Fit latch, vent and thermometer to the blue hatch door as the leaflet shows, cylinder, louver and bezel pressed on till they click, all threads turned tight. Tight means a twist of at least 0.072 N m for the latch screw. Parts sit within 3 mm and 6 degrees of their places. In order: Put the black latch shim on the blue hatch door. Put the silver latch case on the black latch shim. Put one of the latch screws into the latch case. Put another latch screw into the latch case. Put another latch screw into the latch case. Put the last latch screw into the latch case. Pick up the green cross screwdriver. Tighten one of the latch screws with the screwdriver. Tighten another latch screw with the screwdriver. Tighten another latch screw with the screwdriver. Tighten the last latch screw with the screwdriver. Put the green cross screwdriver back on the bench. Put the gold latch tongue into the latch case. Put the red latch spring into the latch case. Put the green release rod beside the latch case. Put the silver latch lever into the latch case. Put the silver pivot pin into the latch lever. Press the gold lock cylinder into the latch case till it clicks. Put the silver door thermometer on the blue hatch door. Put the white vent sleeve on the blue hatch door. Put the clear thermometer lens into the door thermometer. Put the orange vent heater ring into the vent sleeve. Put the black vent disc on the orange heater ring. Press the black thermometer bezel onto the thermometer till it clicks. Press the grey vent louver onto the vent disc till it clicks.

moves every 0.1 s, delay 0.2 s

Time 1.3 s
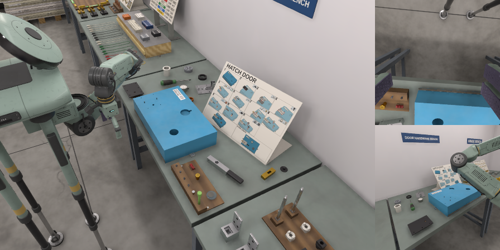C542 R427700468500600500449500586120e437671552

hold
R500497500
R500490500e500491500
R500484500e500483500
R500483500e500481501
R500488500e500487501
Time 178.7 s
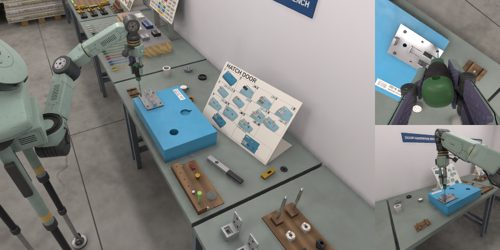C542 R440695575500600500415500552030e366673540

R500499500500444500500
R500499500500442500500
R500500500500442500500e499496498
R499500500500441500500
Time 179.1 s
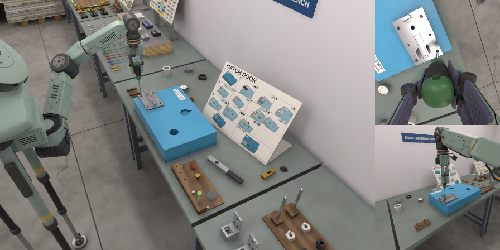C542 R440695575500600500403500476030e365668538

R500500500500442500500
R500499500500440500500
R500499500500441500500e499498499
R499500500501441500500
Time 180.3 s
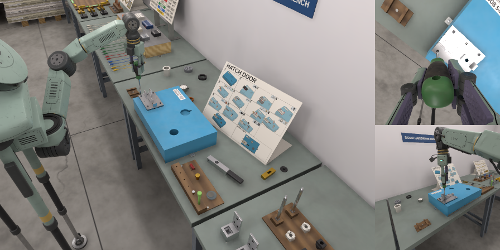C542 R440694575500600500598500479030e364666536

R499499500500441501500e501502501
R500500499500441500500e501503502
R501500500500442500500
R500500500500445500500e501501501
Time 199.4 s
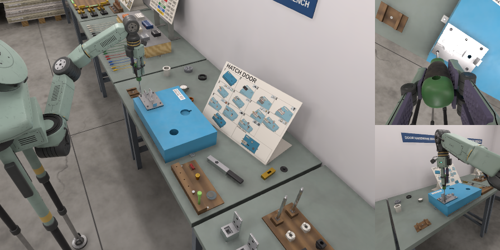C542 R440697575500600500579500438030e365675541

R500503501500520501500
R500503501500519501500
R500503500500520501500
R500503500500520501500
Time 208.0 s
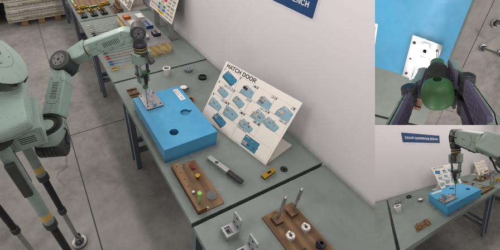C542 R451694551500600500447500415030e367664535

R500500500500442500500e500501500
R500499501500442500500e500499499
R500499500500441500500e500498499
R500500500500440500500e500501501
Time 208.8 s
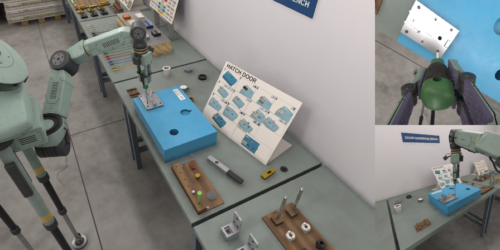C542 R451694551500600500595500468030e368664535

R500499500500440500500e500503502
R500500500499441500500e500504502
R500500500499446500500e500502501
R500500500500466500500
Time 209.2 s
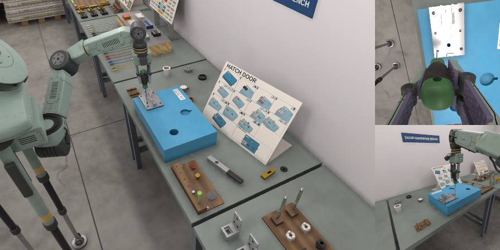C542 R451694551500600500585500553030e368664535

R500500500500487500500
hold
hold
R502500499501500500500
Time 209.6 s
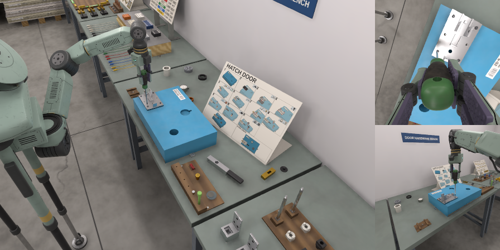C542 R451694551500600500564500577030e367664535

R503502499
R502505499
R501507500500504500500
R500505500500525500500
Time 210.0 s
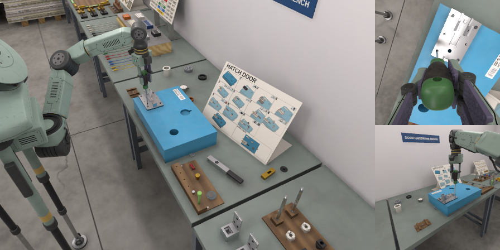C542 R452695551500600500564500577030e368664535

R499501499500547500500
R499500499500557500500
R499500499500559500500e504519509
R499501500500559500500
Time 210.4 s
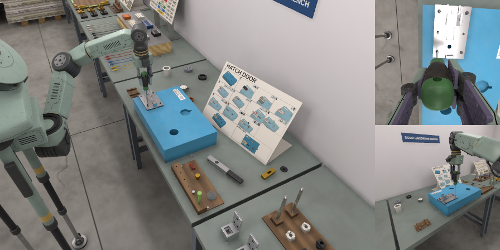C542 R452697550500600500596500528030e368669538

R499501501500559500500e502508504
R499500500500559500500e499501501
R499500500501559500500e500502501
R499500501501559500500e499500500
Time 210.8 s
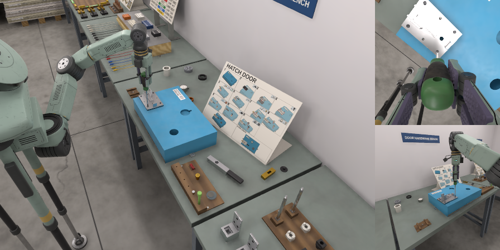C542 R451697551500600500582500442030e370673540

R500500501500558500500
R500500501500558500500e500498499
R500500501500559501500
R500499500501559500500e499497499
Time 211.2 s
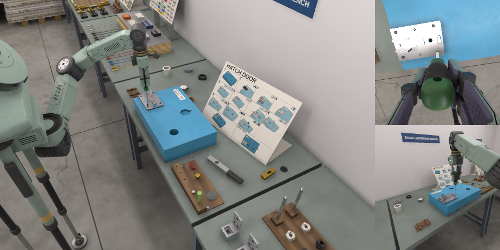C542 R451697551500600500506500400030e370674540

R501500500501559500500e499498500
R500500500500559500500e501499500
R501500500500558500500e501500500
R501500500500558500500e502502501
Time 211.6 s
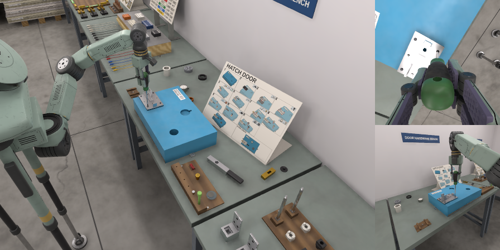C542 R451697551500600501426501433030e370674540

R500500500500559500500e500499500
R500500500500560500500
R500500500500559500500e499499499
R500500500500558500500e500498499
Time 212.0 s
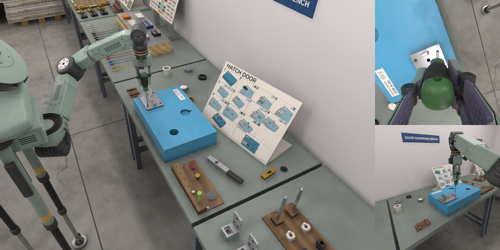C542 R451697551501600500401500517030e370675541

R500499500500555500500
R500495500501533500500
R500492501501508500500
R500493500500477500500
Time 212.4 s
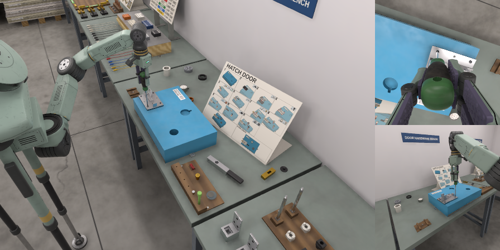C542 R451696551501600500438500578030e371675541

R500497500500453500500
R500499500500443500500
R500499500499441500500
R500499500499441499500
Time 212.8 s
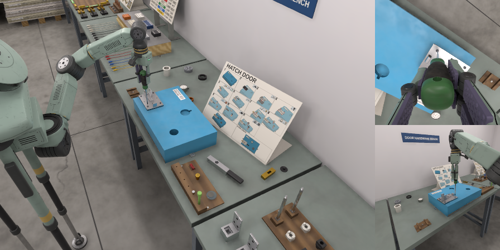C542 R451694551500600501405500532030e370671539

R500500500500440499500
R499500499500441500500
R499500499500441500500e497490494
R500499500500442500500e499497498
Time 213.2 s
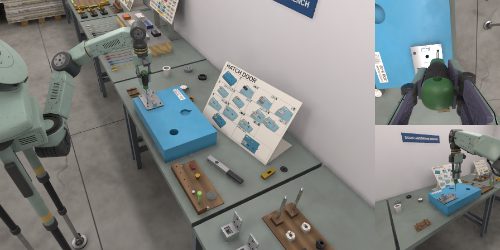C542 R451694551500600500416500446030e368665536

R501499500500441499500e501501501
R501500500500441499500e500500500
R500500500500441500500e500500500
R500500500500441500500e500498499
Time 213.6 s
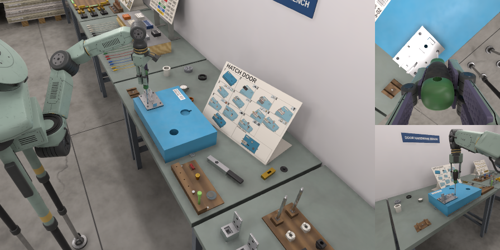C542 R452694551501600500478501402030e368664535

R500500500500441500500e501502501
R500500500500441500500
R500500500500441499500e500500500
R500499500500441499500e500501501
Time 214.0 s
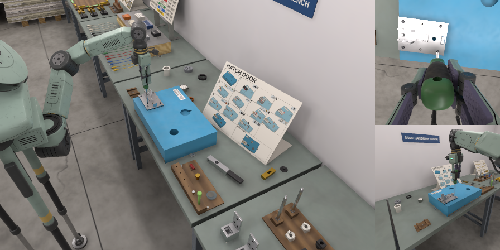C542 R452695551500600500571500430030e368663535

R500500501500441500500e501502502
R500499501500441500500e501499500
R500500500500442499500e500498499
R500500500500442499500e500500500
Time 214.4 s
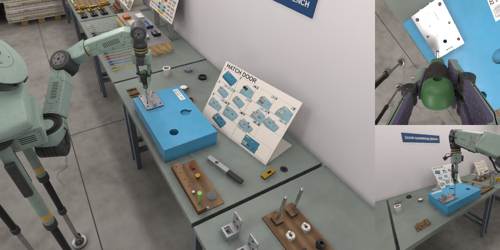C542 R452694551500600501599500512030e368664535

R500500500499445500500e500501500
R500500500499466500500
R500499500500488500500
hold
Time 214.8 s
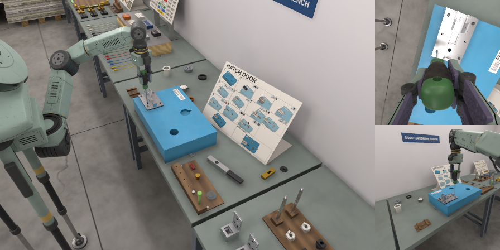C542 R452694551500600500566500575030e368663535

hold
R501502499500500500500
R501504498
R501506498e500505503
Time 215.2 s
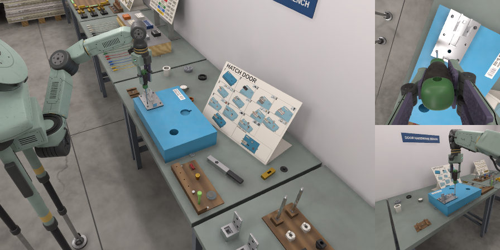C542 R452694551500600500565500576030e368663535

R500507499500504500500
R499504500500524500500
R499501500500547500500
R500501499500557500500
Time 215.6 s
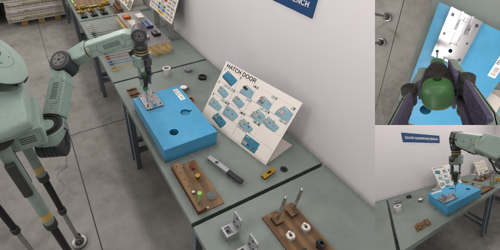C542 R452697551500600500576500565030e367666536

R500500499500558500500
R499500500500558500500
R499501501499558500500e502510505
R499501501499560500500e500504502
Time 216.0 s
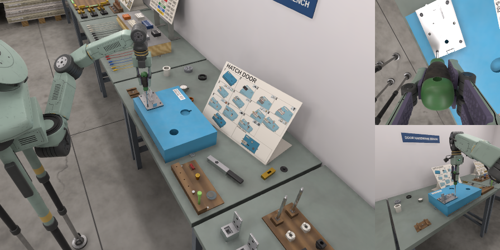C542 R452697550500600501600500495030e369671539

R499500500500559500500
R500500500500558500500e500500500
R500500501500559501500
R500500501500558500500e499498499
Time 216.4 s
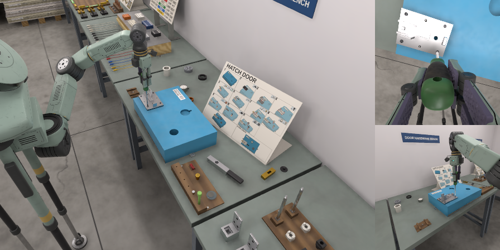C542 R451697551500600500548500412030e369674540

R500500501500560500500
R500499500500558500500e500498499
R501500500500560500500
R501500500500559500500e500500500
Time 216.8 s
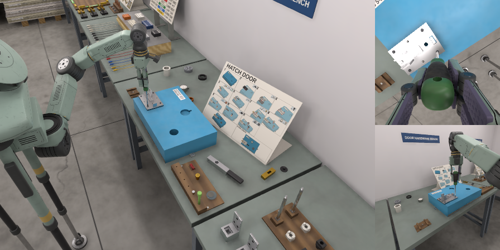C542 R451697551500600500463500407030e370674540

R501500500500559500500e499498499
R500500500500559500500
R500500499500558500500e499500500
R500500500500560500500e499498499
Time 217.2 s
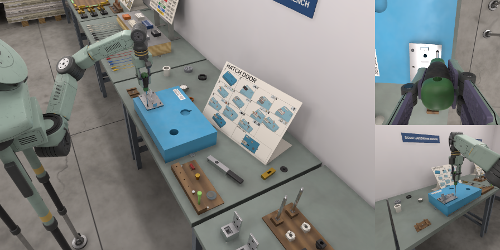C542 R451697551500600500404500471030e370675541

R500499500499559500500e498497498
R500499500499559500500
R500499499500554500500
R500495499500533500500
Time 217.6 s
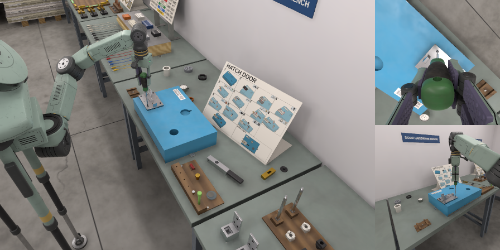C542 R451697551500600500418500558030e370674541

R500492500499507500500
R500493500500477500500e499488495
R500497500500453500500e495484493
R500499500500444500500
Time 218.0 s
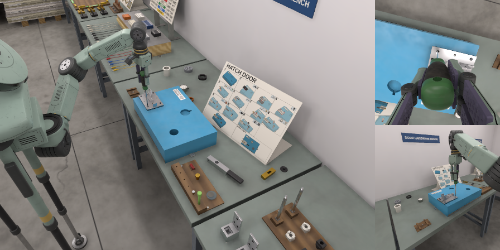C542 R452695551500600500427500568030e371674540

R500500501500442500500
R500500500500442500500e496491495
R499499500500441500500
R500499500500441500500
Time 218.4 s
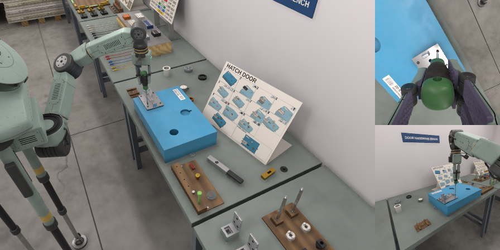C542 R451695551500600500401500488030e369668538

R500499500500441500500
R500500500500441499500e498496498
R500500500500442499500e499504503
R500500500500441500500e500501501
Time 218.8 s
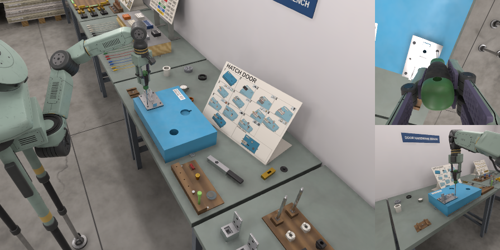C542 R451694551500600500447500415030e368664535

R500499500500441500500e500499499
R500499500500440500500e500498499
R500500500500442500500e500501501
R500500500500442500500e500498499
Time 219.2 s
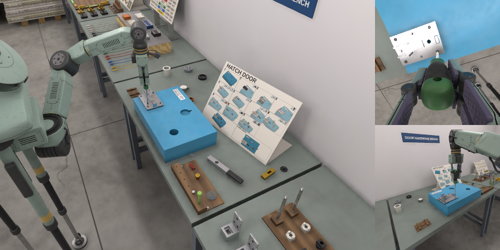C542 R451695551500600500534500406030e368664535

R500500500500442500500e500500500
R500499500500442500500e500499499
R500500500500441500500e500501500
R500500500500442500500e500500500
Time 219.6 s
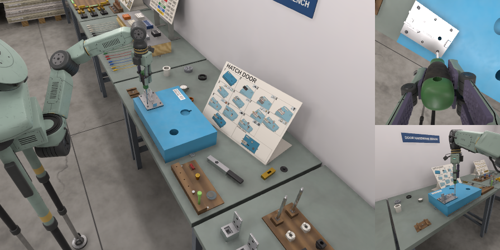C542 R451695551500600500595500468030e368664535

R500500500500441500500e500502501
R500500500500440500500e500500500
R500500500500445500500e499499499
R500499500500466500500
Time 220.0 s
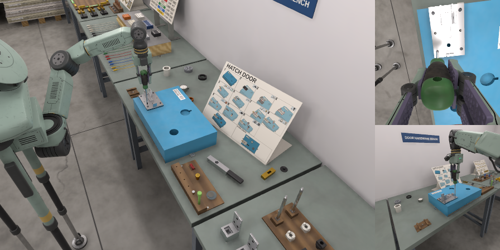C542 R451695551500600500584500554030e368664535

hold
hold
R500500500500500500500
hold
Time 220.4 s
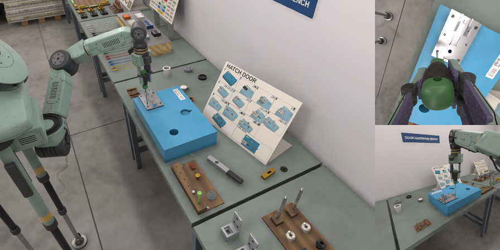C542 R451695551500600500565500576030e368663535

R500500499
R501501499
R501502499
R501505499
R500507499500504500500
R499505500500524500500
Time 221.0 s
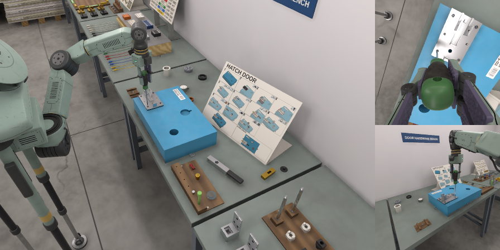C542 R452696551500600500565500576030e368664535

R499502500500546500500
R499501499499557500500e504520511
R499500499500558500500
R499501500500560500500
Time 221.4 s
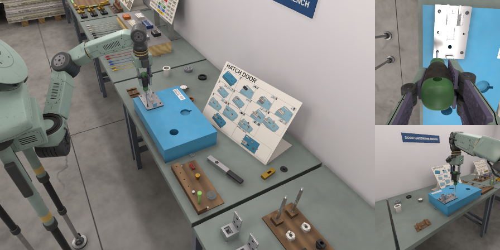C542 R451697550500600500596500528030e368669538

R499500500499560500500
R500500501499558500500e501503501
R500501501500559500500e499498499
R500500500500559500500e499498499
